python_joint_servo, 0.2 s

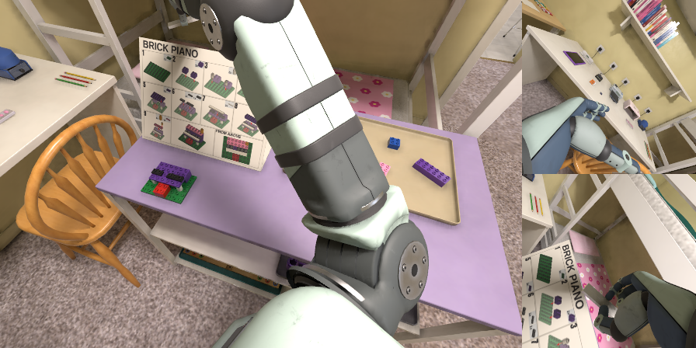R joints 137 5 -10 50 27 -45 0, 662 -400 343, 4 -13 -99, 79 -61 11, 5, tips 14 26 91, 16 50 92, 5 38 54, -8 36 48. L joints 150 39 -21 142 -67 50 17, 501 260 257, 78 -62 9, -61 -73 31, 81, tips 13 10 103, 18 -89 104, 3 -89 105, -11 -90 102. Torso joints 625. Base. Head -47 53. Camera 104 -54 589, 40 -44 -80, -74 -68 0
right.servo_j([2.395, 0.087, -0.180, 0.872, 0.468, -0.793, 0.005])
right.gripper.move(0.005)
right.move_thumb(0.014, 0.026, 0.091)
right.move_index(0.016, 0.050, 0.092)
right.move_middle(0.005, 0.038, 0.054)
right.move_ring(-0.008, 0.036, 0.048)
left.servo_j([2.618, 0.677, -0.362, 2.474, -1.170, 0.866, 0.290])
left.gripper.move(0.081)
left.move_thumb(0.013, 0.010, 0.103)
left.move_index(0.018, -0.089, 0.104)
left.move_middle(0.003, -0.089, 0.105)
left.move_ring(-0.011, -0.090, 0.102)
torso.move(0.625)
base.move(0.000, 0.000, 0.000)
head.move(-0.827, 0.928)

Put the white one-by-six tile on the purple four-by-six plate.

right.servo_j([2.369, -0.018, -0.123, 0.890, 0.574, -0.809, 0.150])
right.gripper.move(0.000)
right.move_thumb(0.015, 0.030, 0.089)
right.move_index(0.016, 0.046, 0.091)
right.move_middle(0.005, 0.037, 0.054)
right.move_ring(-0.008, 0.035, 0.049)
head.move(-0.825, 0.928)
